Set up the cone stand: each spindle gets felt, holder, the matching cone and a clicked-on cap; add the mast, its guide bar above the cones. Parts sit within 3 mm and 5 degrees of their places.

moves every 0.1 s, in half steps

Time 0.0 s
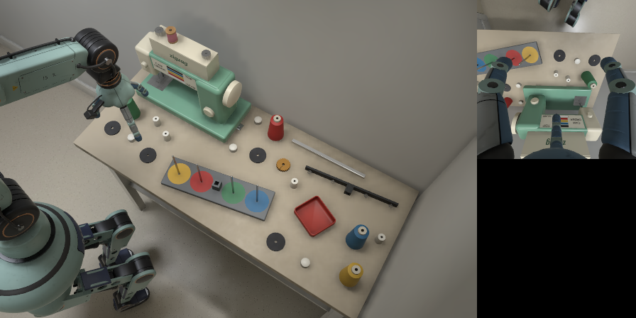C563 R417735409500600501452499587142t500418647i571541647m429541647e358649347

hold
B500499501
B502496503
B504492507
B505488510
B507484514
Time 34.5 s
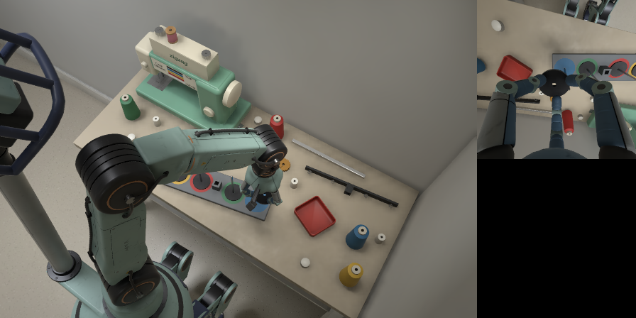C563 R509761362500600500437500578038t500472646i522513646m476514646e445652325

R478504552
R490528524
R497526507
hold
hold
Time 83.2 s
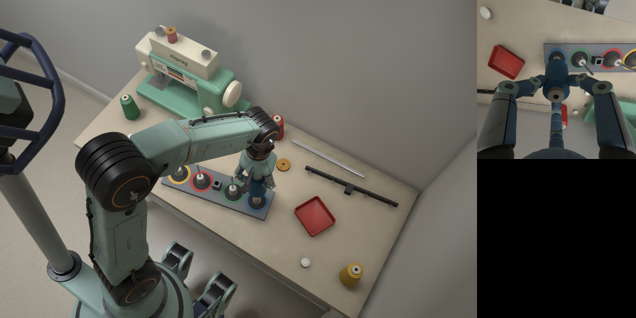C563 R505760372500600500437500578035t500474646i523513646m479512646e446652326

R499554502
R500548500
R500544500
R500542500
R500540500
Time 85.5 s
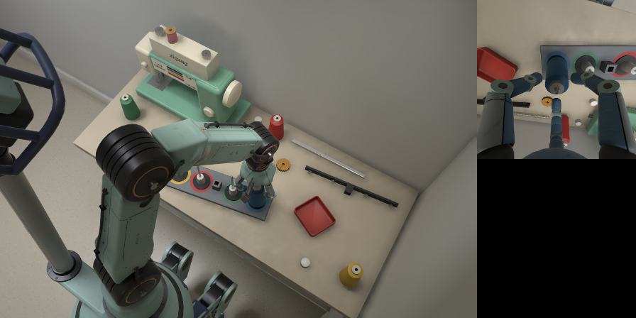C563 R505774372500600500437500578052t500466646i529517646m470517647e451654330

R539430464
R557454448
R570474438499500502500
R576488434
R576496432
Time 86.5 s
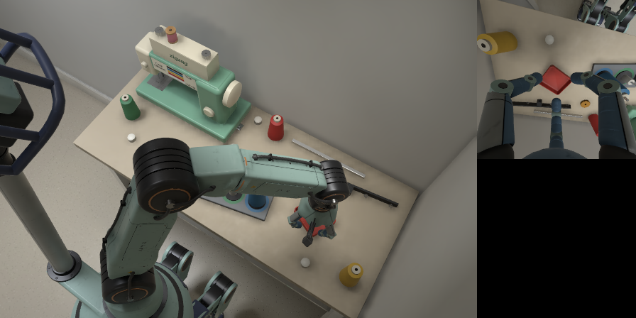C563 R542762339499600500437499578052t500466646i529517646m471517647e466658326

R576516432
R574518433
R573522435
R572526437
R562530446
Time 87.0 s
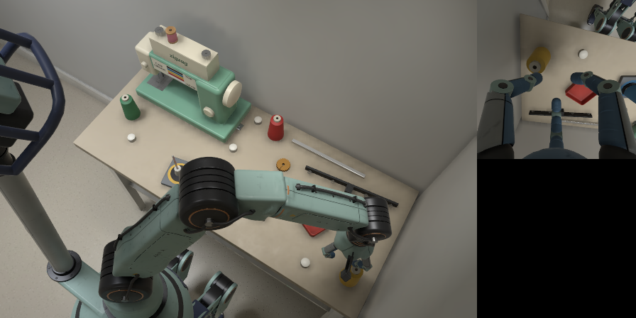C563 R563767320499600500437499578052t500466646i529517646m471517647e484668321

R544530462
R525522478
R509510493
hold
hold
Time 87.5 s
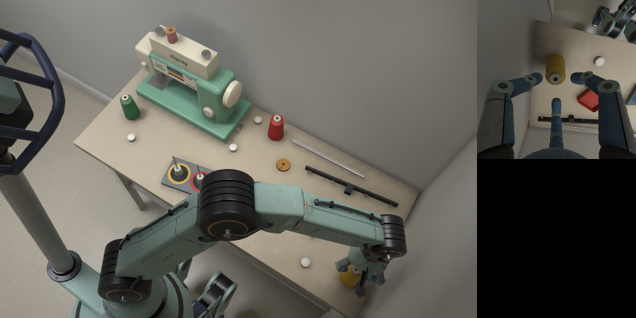C563 R569772315500600500437500578052t500466646i529517646m471517647e490672319

hold
R501514498
R502528496
R503538497
R503540499
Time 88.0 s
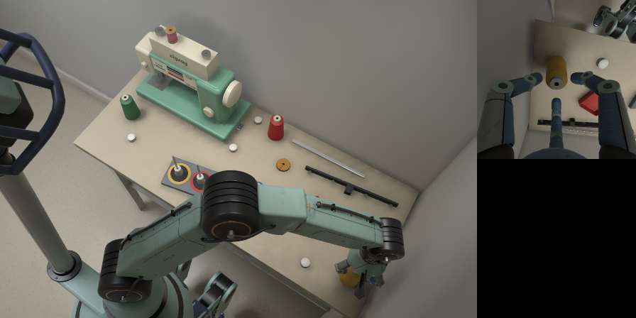C563 R570777314500600500437500578052t500466646i529517646m471517647e492674319

R500538500
R499532502
R499518502
R500506500
hold
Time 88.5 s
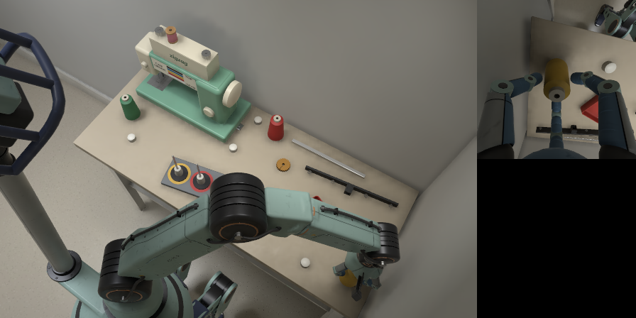C563 R570784314500600500437500578052t500466646i529517646m471517647e494676319

hold
Rt500505500i496497500m506497499
Rt500501500i499499500m503499499
Rt500506498i491495497m510495497
Rt500504500i496498500m504498500
hold
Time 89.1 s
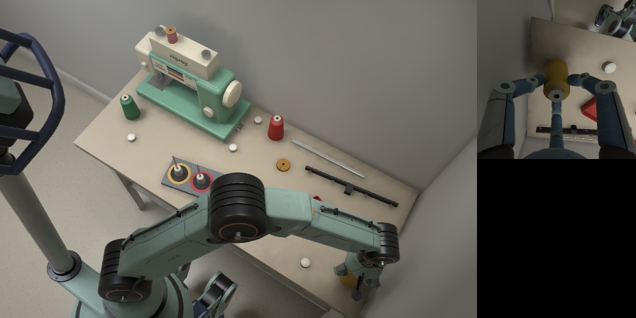C563 R570784314500600500437500578039t500472645i524514645m477513645e494676319

Rt500502501i503502501m497501501
Rt500499500i500500501m499500500
Rt500506498i492495497m508495497
Rt500513496i482490493m517490493
Rt500516493i478488489m521488489
R498496499m520489490
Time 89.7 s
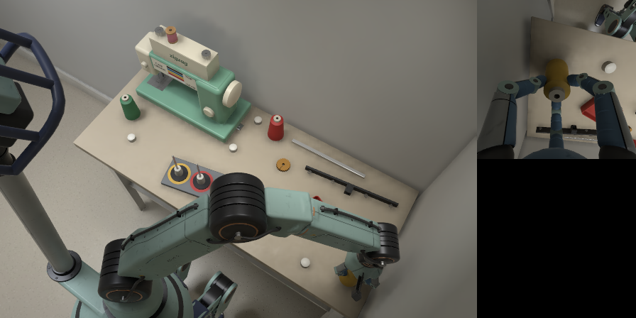C563 R570784314500600500437500578035t500475646i523513646m478512645e494676319

R491478501
R481460505t500514494
R450454516
R424456526i480488490
R409458535
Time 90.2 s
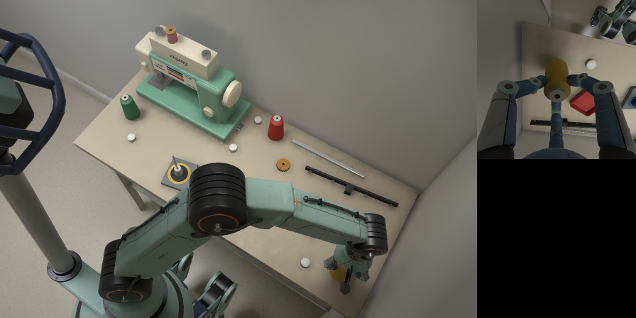C563 R559774317501600500437501578035t500475645i523513646m479512645e483667321

R408462539
R410466543
R410466544
R411466545
R410468549
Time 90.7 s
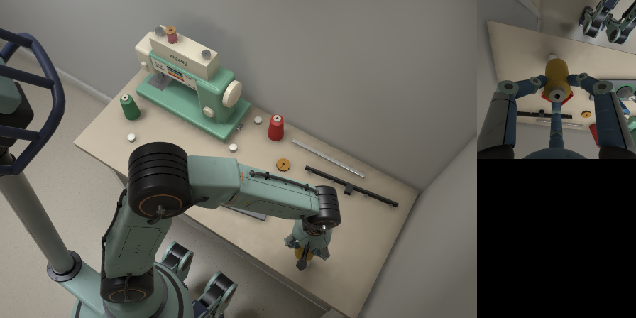C563 R535765329501600500438501578035t500475645i523513646m479512645e460655324

R410470549
R412468550
R414470550
R413470552
R415470553
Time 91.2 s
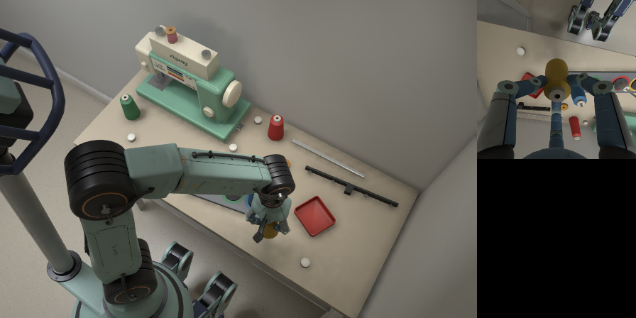C563 R513757342501600500437501578035t500475645i523513646m479512645e438650320

R414472555
R416474556
R415472557
R417474558502500501500
R415474562
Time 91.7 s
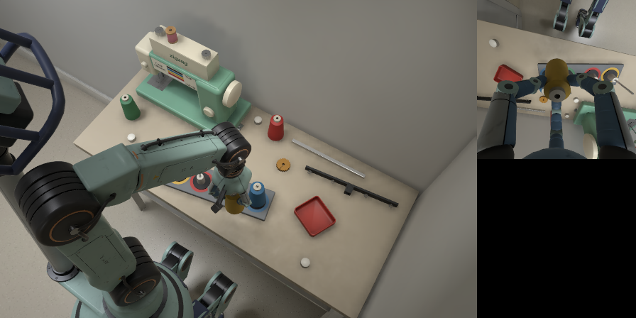C563 R489750357501600499437501578035t500475645i523513646m479512645e425648309

R415474562
R417476563
R418478565m520491490
R419482568
R418486570
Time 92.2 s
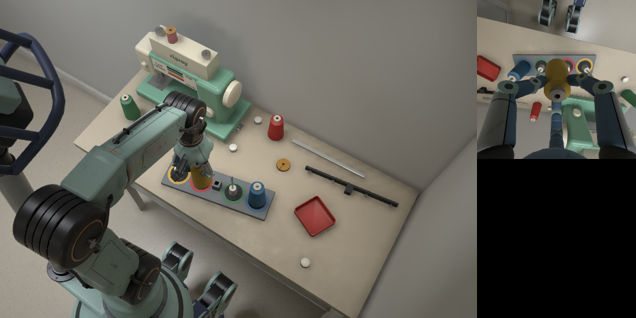C563 R464743375501600500437501578035t500475645i523513646m479512645e430648302

R420488571
R423494574502500501500
R430506573
R447518558
R468526539
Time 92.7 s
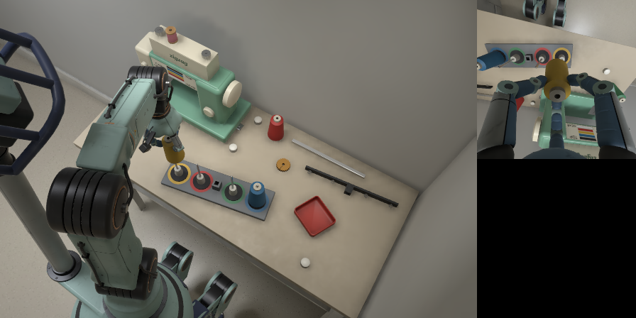C563 R445744393501600499437501578035t500475645i523513646m479512645e438649312

R488520519
R497506507
Ri478489489
hold
R500502500
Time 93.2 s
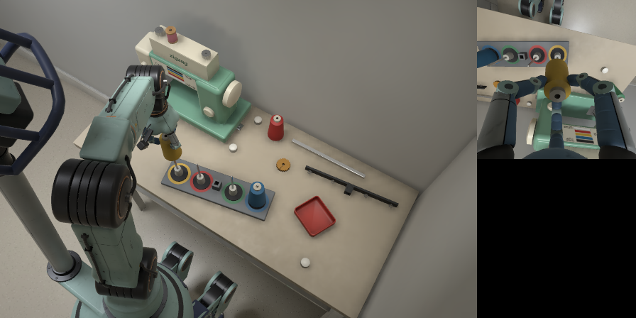C563 R444746396500600500437500578035t500475645i523513646m479512645e438649315

R498516499499500502500
R496532500
R497550501
R498564499
R500564500501500503500
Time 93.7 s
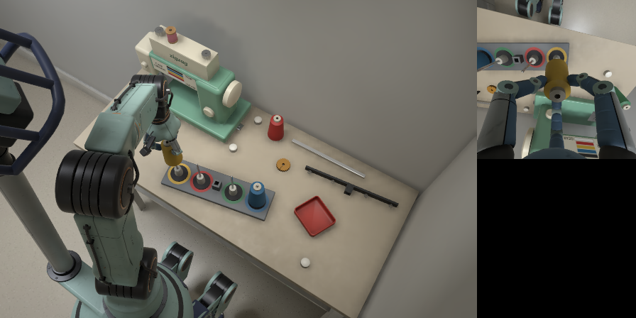C563 R443757395499600499437500578035t500475645i523513646m479512645e439650320

R499560502
R500554500m519490490
R500546500
R500542500
R500542500
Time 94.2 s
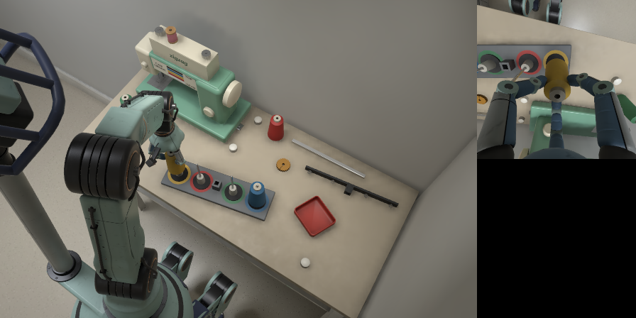C563 R443771396498600500437499578035t500475645i523513646m479512645e440652329

R500540500
R499534502
R500522500
hold
hold
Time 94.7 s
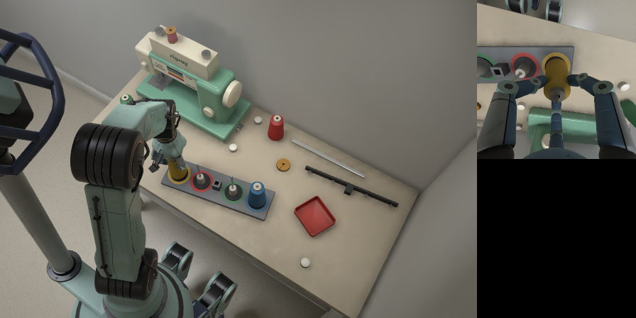C563 R443778396498600500437499578036t500474646i524513646m478512645e440653334

Rt500511496i484492493m515493494
Rt500504499i494497498m505497498
Rt500499500i501500500m499500500
Rt500497500i503501500m497502500
Rt500495500i504502500m496502500
Rt500494500i505503500m494504500
Rt500495501m495503501
Ri502502501
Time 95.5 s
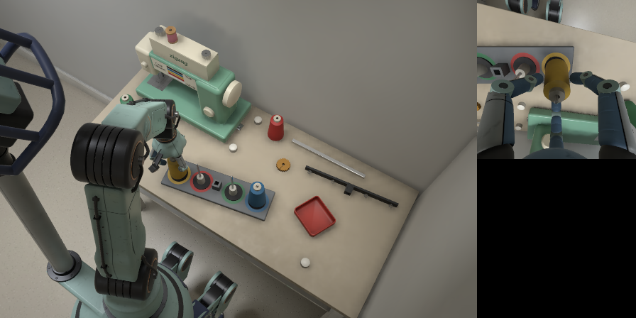C563 R443778396498600500437499578051t500467646i530517646m472516646e440653334

Rm498501501
hold
R499496502
R500476500
R497454501
R488432512
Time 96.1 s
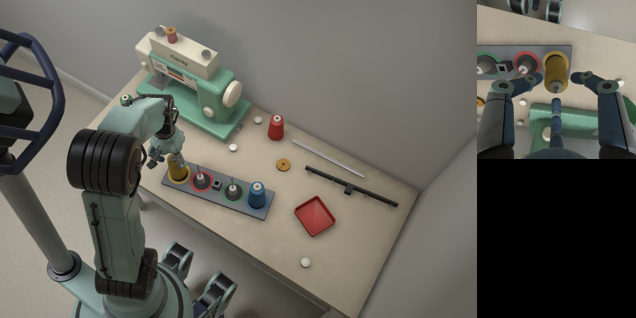C563 R443772396498600500438499578052t500466647i530517647m471516647e440652331

R477424529
R461440551499500497500
R446464571
R440482581
R439494583
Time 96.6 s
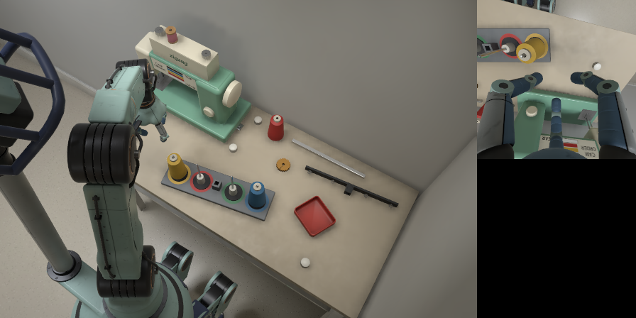C563 R430760413500600499437500578052t500466647i530517647m471516647e438653335

R437502582
R438508580502500501500
R436512579
R438514580
R438518580
